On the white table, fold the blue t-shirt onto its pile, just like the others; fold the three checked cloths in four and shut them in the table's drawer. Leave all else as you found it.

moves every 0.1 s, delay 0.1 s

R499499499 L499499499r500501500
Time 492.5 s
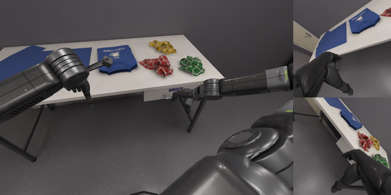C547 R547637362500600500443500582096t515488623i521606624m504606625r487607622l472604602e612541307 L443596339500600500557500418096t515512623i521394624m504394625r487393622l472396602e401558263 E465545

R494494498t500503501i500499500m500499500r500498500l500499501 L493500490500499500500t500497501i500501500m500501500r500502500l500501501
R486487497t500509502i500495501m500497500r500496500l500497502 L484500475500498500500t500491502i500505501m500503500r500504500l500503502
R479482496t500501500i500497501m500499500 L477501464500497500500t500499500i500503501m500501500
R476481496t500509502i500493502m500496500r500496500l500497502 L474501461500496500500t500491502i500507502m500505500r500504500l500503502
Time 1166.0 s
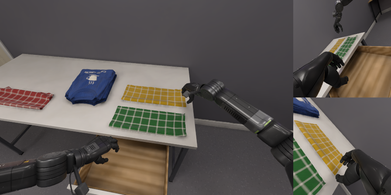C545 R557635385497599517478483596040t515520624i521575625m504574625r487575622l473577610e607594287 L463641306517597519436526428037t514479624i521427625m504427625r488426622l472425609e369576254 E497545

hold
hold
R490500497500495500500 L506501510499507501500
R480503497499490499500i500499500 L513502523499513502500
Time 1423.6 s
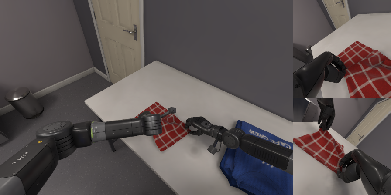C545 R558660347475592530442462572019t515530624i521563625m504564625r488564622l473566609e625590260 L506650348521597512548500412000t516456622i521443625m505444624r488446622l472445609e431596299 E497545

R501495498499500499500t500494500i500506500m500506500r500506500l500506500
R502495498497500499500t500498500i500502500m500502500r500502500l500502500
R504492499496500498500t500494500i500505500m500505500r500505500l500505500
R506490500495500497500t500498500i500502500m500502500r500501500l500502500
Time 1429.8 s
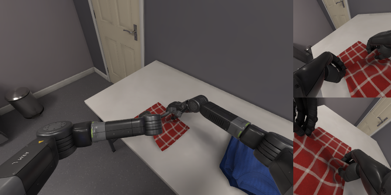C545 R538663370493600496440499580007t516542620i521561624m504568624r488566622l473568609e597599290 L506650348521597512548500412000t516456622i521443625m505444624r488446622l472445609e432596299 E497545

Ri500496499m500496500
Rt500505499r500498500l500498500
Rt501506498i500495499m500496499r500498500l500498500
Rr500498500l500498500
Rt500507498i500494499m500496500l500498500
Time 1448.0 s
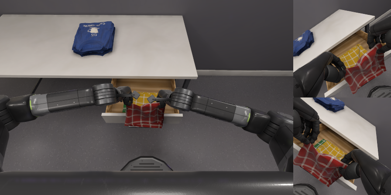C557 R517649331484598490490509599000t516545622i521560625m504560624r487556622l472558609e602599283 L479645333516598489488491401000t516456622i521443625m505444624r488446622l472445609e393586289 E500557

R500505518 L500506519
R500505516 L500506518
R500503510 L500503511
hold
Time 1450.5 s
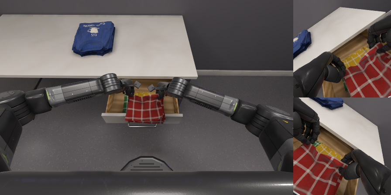C557 R517657350484598490490509599000t516545622i521560625m504560624r487556622l472558609e595599289 L480654352516598490488491401000t516456622i521443625m505444624r488446622l472445609e401588294 E500557

R500509515 L500511515502500500500
R500509514502500500500 L500511514503500500500
R501510514503500501500 L500511514
R500510514e493501504 L500511513503499500500
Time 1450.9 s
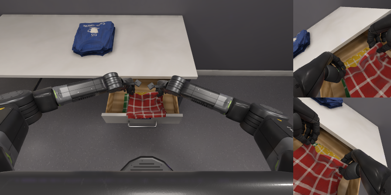C557 R517662356484598491490507599000t516545622i521560625m504560624r487556622l472558609e591600290 L480659358516598491488493401000t516456622i521443625m505444624r488446622l472445609e405590295 E500557

R501510513503501500500e493501504 L500511513503499499500
R501509512503501500500 L500511512503500499500
R500510510504500500500 L500510511503500500500
R500510510504500500500 L500510510504500500500
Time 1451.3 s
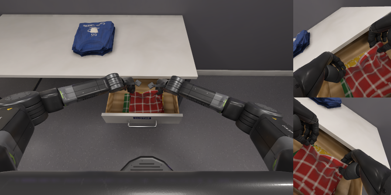C557 R517666362483598495491503600000t516545622i521560625m504560624r487556622l472558609e588600291 L480664364517598495489497401000t516456622i521443625m505444624r488446622l472445609e408592296 E500557

R500510510504500500500 L500511510504500500500
R500509509504500501500 L500510509504500499500
R500509509504500501500 L500510509504500499500
R501509508504500501500 L501510508504500499500
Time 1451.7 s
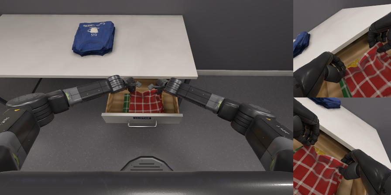C557 R517670367483598500490498599000t516545622i521560625m504560624r487556622l472558609e585602291 L480669369517598499488501401000t516456622i521443625m505444624r488446622l472445609e412594296 E500557

R500509506503500500500 L501511507504500500500
R500510504502500500500 L500510505
R500509504502500500500 L500510503502500500500e508503501
R501510503502500500500 L500510503502500500500
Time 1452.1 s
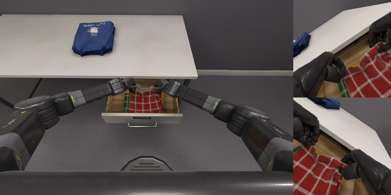C557 R517675370482598504490494599000t516545622i521560625m504560624r487556622l472558609e582604291 L480673372518598504488506401000t516456622i521443625m505444624r488446622l472445609e415597295 E500557

R500509503502500500500 L499511503502500500500
R500509502502500500500 L500510501502500500500
R500505501 L500505501
L500501500
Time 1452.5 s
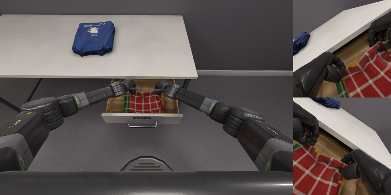C557 R517679372482598506490492599000t516545622i521560625m504560624r487556622l472558609e580606290 L480678373518598506488508401000t516456622i521443625m505444624r488446622l472445609e418599295 E500557

hold
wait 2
R500501500502500500500 L500501500501500500500
R500503501503500500500 L500503500502500499500
R500503501503501501500 L500504500503500499500
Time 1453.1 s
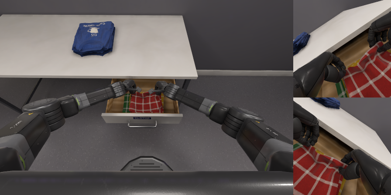C557 R517680372482598508490490599000t516545622i521560625m504560624r487556622l472558609e579606290 L480679374518598507488509401000t516456622i521443625m505444624r488446622l472445609e418600295 E500557

R500501501 L500502501t501492497
R501501500502500500500 L500500501502500500500t500494498i500507498m500501500
R501500501t501510496i500490497r500499500 Lt500495498i500506498
Rt501506498i500492498m500497500r500501500 L501499500501500500500t500498500i500504499m500500501r500499500l500498500
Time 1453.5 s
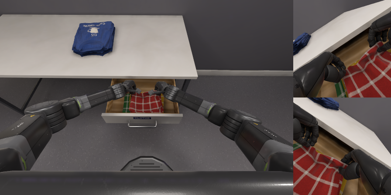C557 R517681373481598511491487599000t516545622i521560625m504560624r487556622l472558609e578608289 L480680375519598510488512401000t516456622i521443625m505444624r488446622l472445609e419602294 E500557

R500498501501500500500t500495501i500497499m500499500r500503500l500504500 L500499500501500500500t499505502i499500500m499497501r500495500l500495500
R500498501t499489503i500501500m500501501r500505500l500506500 L500499500501500500500t499511502i500496500m499495501r500492500l501494500
R500499501501500500500t499488502 L500498500501500500500i500497500m500497501r500494500l500495500
Rt500489501i500505500m500504500r500504500l500504500 L500498500501500500500t500509501i500494500m500495500r500494500l500494500
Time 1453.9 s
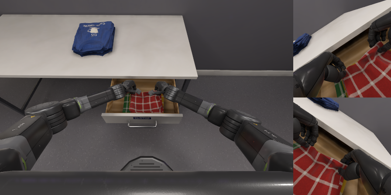C557 R517681373482598512490486599005t515540623i521559625m504560625r487560622l472562609e578608289 L480681375519598511488513402004t515461623i521442625m504441625r488442622l472440609e419602293 E500557

R500499500501500501500t500496500i500502500m500502500r500501500l500501500 L500499500501500500500t500503500i500497500m500498500r500498500l500496500
R500498501502500501500t500496500i500504500m500504500r500504500l500504500 L500499500502500500500t500504500i500495500m500495500r500496500l500495500
Li500498500m500498500
Rt500496500i500504500m500504500r500505500l500505500 Lt500505500i500496500m500496500r500495500l500496500
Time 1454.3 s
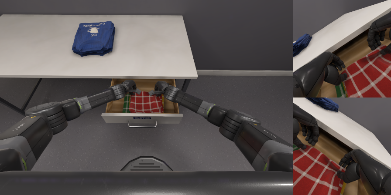C557 R517681374481597513491485598018t515530624i521563625m504563625r487563622l472565609e578608289 L480680376519597513488515402017t515469624i521437625m504437625r488437622l472434609e420603293 E500557

R499498500501500500500r500502500l500502500 L500498500501500500500r500497500
R499498501t500496500i500504500m500504500r500504500l500504500 L500498500t500504500i500496500m500496500r500496500l500496500
R500498501501500500500i500502500m500502500r500502500l500502500 L500498500501500499500r500498500
R501496501501500500500t500497500i500503500m500503500r500503500l500503500 L500496500t500503500i500497500m500497500r500497500l500497500
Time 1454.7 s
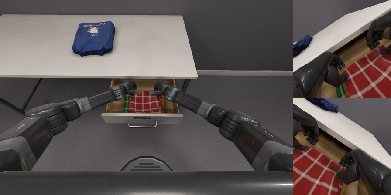C557 R517681375481597514491483598026t515526624i521568625m504568625r487568622l472570609e577609288 L480680376519597514488516402026t515474624i521432625m504433625r488432622l472430609e420603293 E500557

R501494501501500500500 L499495501501499500500
R501492502502500500500 L499492501
R502491503 L498491501502500500500m500499500
R502491503501500500500 L498490501
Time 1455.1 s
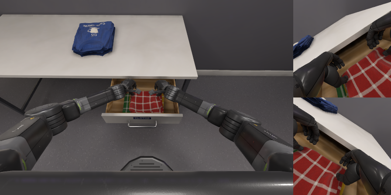C557 R517679376481597516490482598032t515524624i521570625m504571625r487571622l472573609e578608288 L480679376519597515489517402032t515477624i521430625m504430625r488429622l472427609e419603292 E500557

R502490503501500500500t500499500i500501500m500501500r500501500l500501500 L498490501t500501500i500499500l500499500
R502489502 L498490502501500500500
R503489502501500500500 L498489501
R503487500501500500500e508495502 L498487499502500500500
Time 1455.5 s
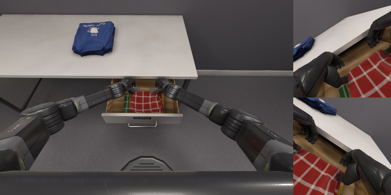C557 R518676377481597517490481598033t515523624i521571625m504571625r487572622l472574609e579607289 L479675377520597517489519403033t515477624i521429625m504429625r488429622l472426609e417602292 E500557

R503486497501500500500e511495501 L497485497
R504483494501500500500e514494499 L496483494e486492500
R505480492 L495479492
R506478491 L494478491
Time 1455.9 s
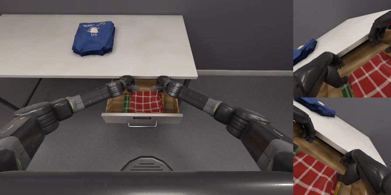C557 R520670376481596519490479597034t515523624i521571625m504572625r487572622l472574609e584605289 L478669376520596518489521403033t515477624i521429625m504429625r488429622l472426609e412600292 E500557

R506477489 L494478489
R507477486 L493477487
R509476484501500500500m500499500 L491475484
R510476481i500499500 L489475481501500500500
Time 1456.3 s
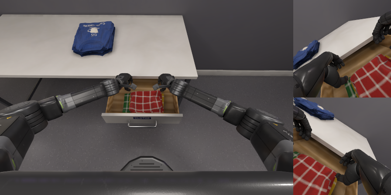C557 R522661372481596519491479597034t515523624i521571625m504572625r487572622l472574609e591603287 L475661372520596519489521403033t515477624i521429625m504429625r488429622l472426609e405596290 E500557

R512475478502500500500i499500500r500499500l500499500 L488474479502500499500l500501500
R513474476502500500500i500499500 L487475476502500499500t501496500i500502500m500501500e475489486
R513474475502500500500i499500500 L487474475502500500500t500499500i500501500e475487486
R512474476502500501500t500501500i500499500 L488474475502500500500t501497500i500502500m500501500e477487486
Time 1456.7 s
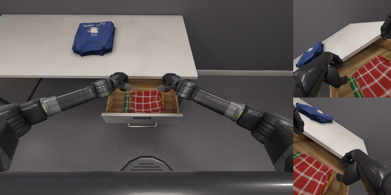C557 R527652364481596522491476597033t515523624i521571625m504571625r487571622l472573609e601601282 L470651365520596521489523403032t515477624i521429625m504429625r488429622l472427609e395593285 E500557

R511476477 L489476477502500500500t500502500i500500501
R507484485501500500500 L492485485i500499500
R503493494 L497494494i500499500m500499500
hold
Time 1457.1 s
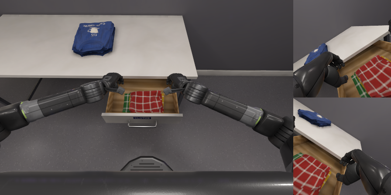C557 R531643356481595524491474596032t515523624i521570625m504571625r487571622l472573609e609598277 L466642357520595524489526404031t515476624i521430626m504430625r488429622l472427609e387588280 E500557

hold
hold
hold
hold
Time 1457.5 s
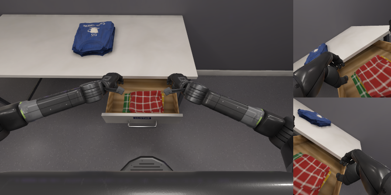C557 R531643356481595524491474596032t515524624i521570625m504571625r487571622l472573609e609597277 L466642356520595523489526404033t515477624i521429625m504429625r488429622l472427609e387588280 E500557

R499499498e501497502
L501499499
hold
hold
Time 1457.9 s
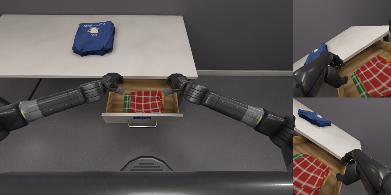C557 R531643356481595524491474596032t515524624i521570625m504571625r487571622l472573609e609597277 L466642356520595523489526404033t515477624i521429625m504429625r488429622l472427609e387588280 E500557

hold
B504497500
B514490499
B526481498
B535475498
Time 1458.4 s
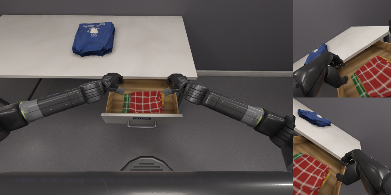C557 R531642357481595524491474596032t515524624i521570625m504571625r487571622l472573609e610597279 L466642357520595524489526404033t515477624i521429625m504429625r488429622l472427609e388589282 E500557

B536474498
B529479498
B515489499
hold
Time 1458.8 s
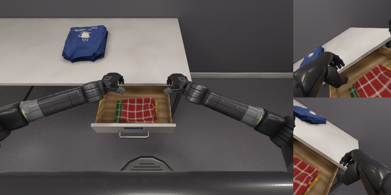C558 R530644355480595523491475596032t515524624i521570625m504571625r487571622l472573609e607597275 L465642355520595523489525404033t515477624i521429625m504429625r488429622l472427609e386588278 E500557

hold
hold
hold
hold
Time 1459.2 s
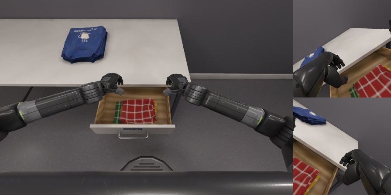C557 R531642356481595524491473596032t515524624i521570625m504571625r487571622l472573609e610597278 L466641356520595524489526404033t515477624i521429625m504429625r488429622l472427609e388588281 E500557

hold
hold
hold
hold
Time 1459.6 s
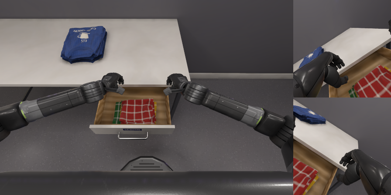C558 R531643356481595524491474596032t515524624i521570625m504571625r487571622l472573609e608597277 L466642356520595523489525404033t515477624i521429625m504429625r488429622l472427609e387588279 E500557

hold
R508497491501500499500t500497500i500503500m500502500r500503500l500503500 L501501483502498501500
R516494483m500503500 L502503467505497502500
R521492477502501498500t500495500i500505500m500505500r500505500l500505500 L502504457507496503500
